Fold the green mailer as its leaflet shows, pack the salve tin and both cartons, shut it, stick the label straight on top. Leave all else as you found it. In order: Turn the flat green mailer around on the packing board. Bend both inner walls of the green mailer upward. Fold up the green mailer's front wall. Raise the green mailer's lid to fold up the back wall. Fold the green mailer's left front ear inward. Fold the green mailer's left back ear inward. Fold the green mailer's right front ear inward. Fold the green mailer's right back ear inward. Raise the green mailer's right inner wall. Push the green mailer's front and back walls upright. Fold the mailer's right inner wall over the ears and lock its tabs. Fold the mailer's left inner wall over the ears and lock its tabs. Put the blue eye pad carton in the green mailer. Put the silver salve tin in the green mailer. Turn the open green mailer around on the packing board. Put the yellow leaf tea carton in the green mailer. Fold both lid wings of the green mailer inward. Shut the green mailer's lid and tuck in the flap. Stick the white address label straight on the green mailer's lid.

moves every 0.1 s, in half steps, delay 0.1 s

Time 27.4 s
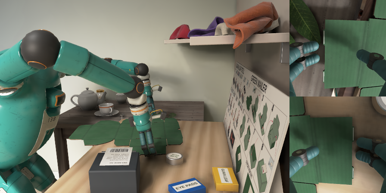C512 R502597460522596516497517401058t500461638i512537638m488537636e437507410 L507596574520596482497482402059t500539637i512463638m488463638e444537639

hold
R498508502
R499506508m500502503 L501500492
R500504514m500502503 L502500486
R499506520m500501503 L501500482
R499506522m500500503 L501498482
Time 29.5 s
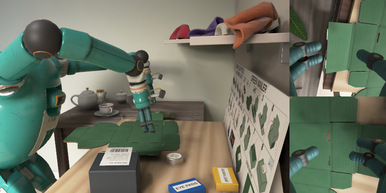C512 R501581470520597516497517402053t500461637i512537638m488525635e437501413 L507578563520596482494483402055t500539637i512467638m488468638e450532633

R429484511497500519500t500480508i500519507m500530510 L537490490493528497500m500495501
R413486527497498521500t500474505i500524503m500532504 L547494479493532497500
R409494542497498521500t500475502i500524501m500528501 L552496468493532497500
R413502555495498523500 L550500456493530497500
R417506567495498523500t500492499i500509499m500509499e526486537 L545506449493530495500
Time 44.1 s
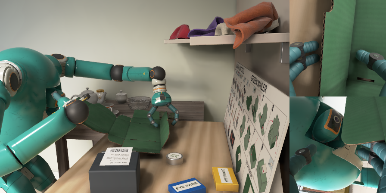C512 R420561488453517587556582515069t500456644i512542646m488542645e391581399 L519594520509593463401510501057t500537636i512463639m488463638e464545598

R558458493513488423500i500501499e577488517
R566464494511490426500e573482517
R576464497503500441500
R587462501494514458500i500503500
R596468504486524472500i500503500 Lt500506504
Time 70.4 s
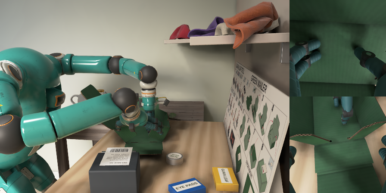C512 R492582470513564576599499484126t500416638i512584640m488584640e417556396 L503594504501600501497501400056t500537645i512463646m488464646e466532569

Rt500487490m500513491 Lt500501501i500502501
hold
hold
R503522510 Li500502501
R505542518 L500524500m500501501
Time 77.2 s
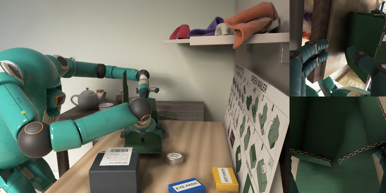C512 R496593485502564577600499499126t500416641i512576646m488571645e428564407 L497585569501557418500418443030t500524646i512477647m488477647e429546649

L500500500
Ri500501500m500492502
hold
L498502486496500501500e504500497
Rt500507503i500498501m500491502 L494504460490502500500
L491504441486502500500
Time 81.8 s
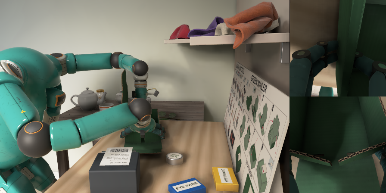C512 R496593484502564577600499499126t500415640i512576645m488571645e428564407 L494591537500599490500490401003t500516643i512495645m488495644e462528611

Rt500508504i500496502m500489503 L500498500
Rt500509505i500493503m500487503 L499502496502500500500t500474486i500521489m500520489
Rt500510505i500492503m500486503 L501502494514500500500
Ri500493503m500488503 L501504492520502501500
Rt500509505i500496502m500489503 L501504492518500499500
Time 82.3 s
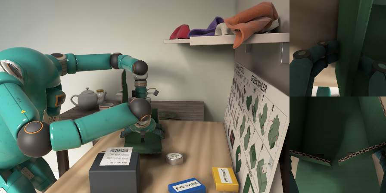C512 R496593484502564577600498499126t500415640i512575646m488570645e428564407 L494591537500599486500486401003t500516644i512496645m488496644e461529612

Rt500508504i500499501m500490503 L499500494510500499500
Ri500499500m500491502
Rt500508504i500499500
Ri500499500m500492502 Lt500476487i500522487m500521488
R499500504t500503502m500496501 Lt500480489i500519489m500518490
R497500505t500499500i500500501m500499500 Lt500483492i500517491m500516492
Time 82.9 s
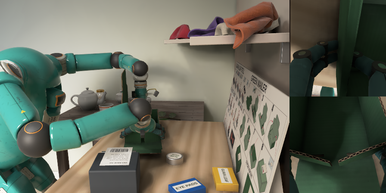C512 R496593484502564576600499499126t500415640i512576645m488571645e428564407 L494591536500600495500495400003t500515644i512495645m488495645e463528608

R495496495t500499499i500501499m500501500 Lt500485493i500515492m500514493
R492492477t500498498i500502498m500502500 Lt500486494i500514493m500513493
R496486458t500497498i500504498m500504501 Lt500487495i500512494m500512494
R499478441t500495496i500508495m500510497 Lt500488495m500511495
R516476447t500495495i500511493m500515492 Li500511495
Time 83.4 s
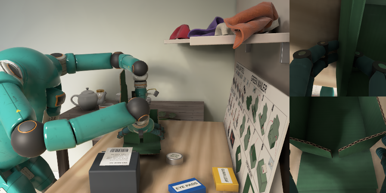C512 R494591478502564577600498499126t500411638i512580643m488575645e426563405 L494591536500600495500495400004t500517644i512496645m488495645e463528607

R544480469t500499498i500507495m500512493 Lt500488495m500510495
R560478493499506506500t500501500 Li500510495
R554468510501514518500 Lt500489495
R536452523501530536500t500508506i500492506m500491506
R518434538500546557500t500511508i500489508m500488508 L500500500
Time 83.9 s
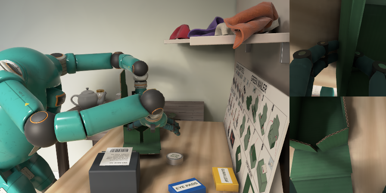C512 R506583474502564577599508491126t500410636i512588638m488588638e433558408 L494591536500600495500495400004t500517644i512496645m488495645e463528607

R510428551500556569500t500512508i500488508m500488508 Lt500487495i500511495m500511495e502492498
R509434561500560571500t500513506i500486505m500488505
R510446567503560572500t500511503i500485502m500486502
R514458569503560572500t500508502i500488501m500488501
R518472566501560573500t500504500i500489500m500489500
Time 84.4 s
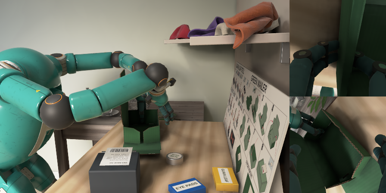C512 R509567489501565576558562447121t500428646i512567647m488568647e442548414 L494591536500600495500495400004t500517644i512496645m488496645e463527607

R522480564503562572500t500503500i500489500m500489500
R523488561503562572500t500508500i500489500m500489500
R526496555503560572500t500510500i500496500m500496500
R528502550501560573500t500510500i500496500m500496500
R525508545501560573500t500509500m500497500
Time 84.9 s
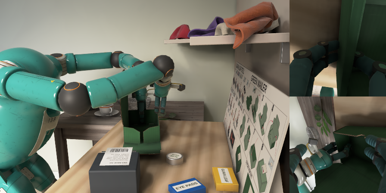C512 R516563505501564576473574438097t500439646i512554647m488554647e451542425 L494591536500600495500495400004t500517644i512496645m488496645e463527607

R519510548502554564500t500502500i500499500m500499500
R510514555501542550500t500504500i500494500m500494500
R500514571500526530500i500499500m500498500
R489514589500512512500t500504500m500499500
R483514591t500506500i500496500m500496500
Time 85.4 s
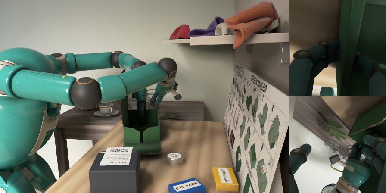C512 R519566522500564577424550459086t500446646i512550647m488550647e456540436 L494591536500600495500495400004t500517644i512496645m488496645e463527607

R486516581t500501500i500501500m500501500
R490522558t500503500i500497500m500497500
R497528531t500499500i500502500m500502500
R498530510m500502500 L500502500
R498530500i500504500
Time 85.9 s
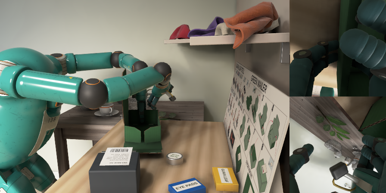C512 R516572538501564577423550459081t500449646i512547647m488549647e459543445 L494591536500600495500495400004t500517644i512496645m488496645e463527607

R499538496t500499499 L500502500
R501546496i500509500
R501534496i500505500m500503500 L502502498
R501536492i500501500m500505500
R503536491m500509500
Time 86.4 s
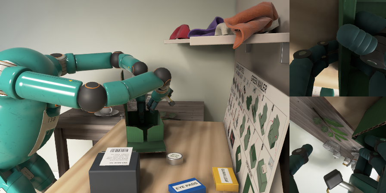C512 R515576537500564577422548459082t500448645i512553647m488543646e458546445 L494592536501600495500495400004t500517644i512495646m488496645e463528607

R507536491m500512501
Ri500499500m500515501
R507534493m500518501
Ri500499500m500520501
R507534493m500522500
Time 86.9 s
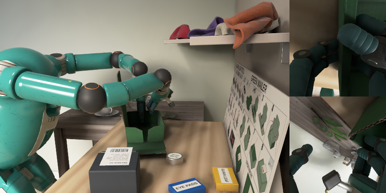C512 R514577537499563577422548460081t500448645i512552647m488541646e458546445 L494592536501600495500495400004t500517644i512495645m488496645e463528607

Rm500523500
Rm500525499
Rm500527498
Rm500528498
Rm500529497 Lt500487495m500509496
Rm500531496
R503516495m500532496
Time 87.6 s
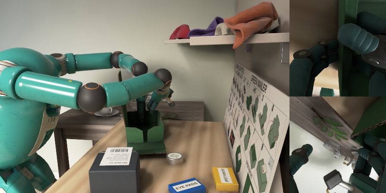C512 R515576537499563578422548460082t500448645i512552647m488543647e458546445 L494592536501600495500495400004t500517644i512495645m488496645e463528607

R506480497m500533495 L502496500
R504458489499496492500t500510500i500491500m500503500 L502494502
R505456477500494490500t500514500i500488500m500493499 L505492503
R505466463498492486500i500488500m500487501 L508496511
R505480453498490486500i500495500m500488500 L520500525
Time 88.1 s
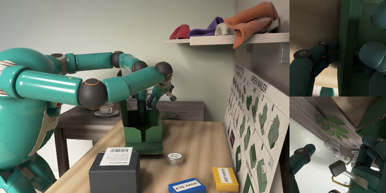C512 R516570534500564577424550458076t500456645i512546647m488554647e459542444 L494591536501600495500495400004t500518645i512496645m488496645e463527607

R504488445498488488500t500501500i500495500m500488500 L528502536
R501494441498488488500i500495500m500488500 L530502540
R495496442498490488500t500501500i500498500m500500499 L530502540
R491500441497490490500t500509499i500494500m500498500 L527502534
R489504441497488490500t500502500i500499500m500498500 L520500523t500493498i500505498m500505498
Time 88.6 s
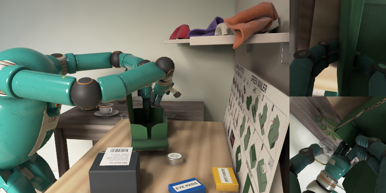C512 R517566520500566575435557450059t500461645i512537647m488539647e456541435 L501591545500600495500495400004t500518645i512496645m488496645e462527612

R489504441498488488500t500507499i500493499m500491499 Lt500501500i500501500m500501500
R487504441498490488500t500497501i500501500m500497500 Lt500501500i500498500m500498500
R485506442497490490500m500499500 L499502496t500502500i500497500m500497500
R485506442497488490500 Lt500503500i500496500m500496500
R485506442498488488500t500498500 L501500494504500501500t500508499i500487500m500487500
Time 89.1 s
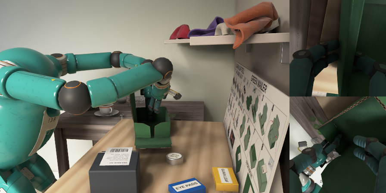C512 R513567503500568573447562442053t500465646i512535646m488535646e450541424 L504591548500600495500495400009t500520645i512494645m488494645e461527613

R487506441498490488500 L501498494506502501500t500516500i500477501m500477501
R487506441497490490500 L501498492506502499500t500521500i500472501m500472501
R487504441497490490500 L503500491506500499500t500515501
R487506441498488488500e475492467 L503500491506500501500t500506500i500488500m500488500
R487510441498488488500 L503500491506500501500t500499500
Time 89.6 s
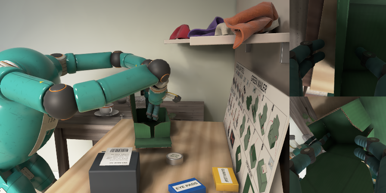C512 R510568489499570572458565437055t500463646i512536647m488536646e444541414 L504591546500600499499499400051t500538645i512470647m488470647e463527609

R487510441497490490500 L503500491506500499500
R489512443497490490500 L503500493506500499500t500498500
R491514443496490488500 L501498494506500499500i500499500m500499500
R492516447498488488500 L501500492506500501500
R495518450499488490500 L503500491506500501500
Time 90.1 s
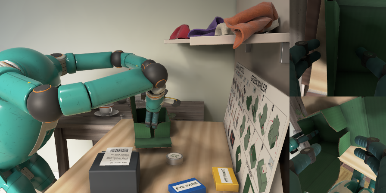C512 R506571471500572570474567431055t500463646i512536647m488536646e437541406 L505590544500600505499505400060t500540646i512463646m488463646e464526604

R496520458497490490500 L503500491506500499500
R495522466496490488500 L503498491506500499500
R494524473496490488500 L501504494
R495526481498490488500 L499516496
R497526490498490488500 L500524498
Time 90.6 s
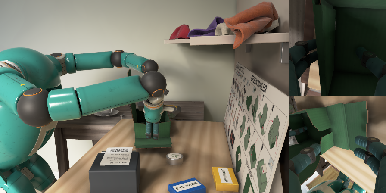C512 R504577460500573568488568427055t500463646i512536647m488536646e433542403 L505590542500599510499510401060t500539646i512462646m488462646e465526599

R496524499497490490500 L500526498
R496516501497492492500 L500522500502500500500
hold
L501520504t500503501
R502500500500500500500
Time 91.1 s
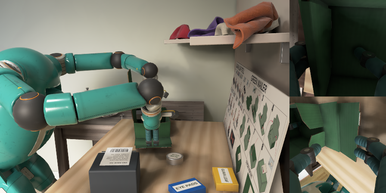C512 R503582459501574567499567426055t500463646i512536647m488536646e431544402 L505593541501600509499509400057t500537645i512462646m488462646e466528599

L499520504504500501500t500504501
R504514499 Lt500505502
R506538497
R503546510 Lt500506502
R503534534500498500500 Lt500507502
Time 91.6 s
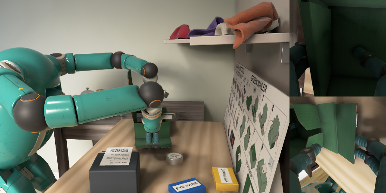C512 R503584459501574567499567426055t500463646i512536647m488536646e431546402 L505593541501600508499508400057t500536645i512462646m488462646e466528599

R502516554
R503504562 Lt500508502
R503498558 L501520504
R503496550 Lt500508502
R503488536
